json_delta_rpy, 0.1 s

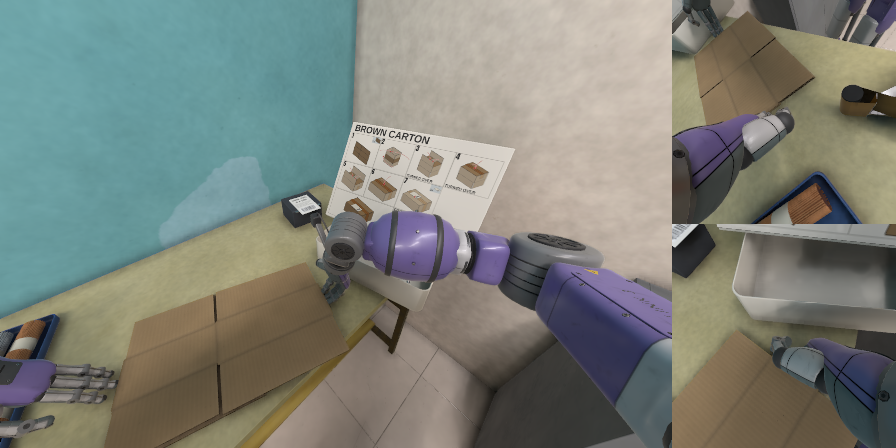R 491 -19 55, -4 70 -71, 38 -65 -66, 3, tips 53 88 71, 21 107 124, 4 107 125, -11 105 122. L 348 483 33, -10 40 -91, -24 88 41, 44, tips 56 -91 68, 27 -143 97, 5 -157 97, -17 -145 97. Base. Camera 149 -16 520, 78 -15 -60, -19 -98 0

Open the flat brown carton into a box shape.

{"right": {"position": {"x": 0.2, "y": 2.9, "z": 2.1}, "grip": 0.00, "thumb": {"thumb_x": -1.0, "thumb_y": -0.1, "thumb_z": 0.1}, "ring": {"ring_x": -1.6, "ring_y": 2.5, "ring_z": -0.5}}, "left": {"position": {"x": 1.1, "y": -4.4, "z": 0.3}, "thumb": {"thumb_x": -2.0, "thumb_y": 0.1, "thumb_z": 0.0}, "middle": {"middle_x": 0.5, "middle_y": -1.7, "middle_z": -1.1}}}
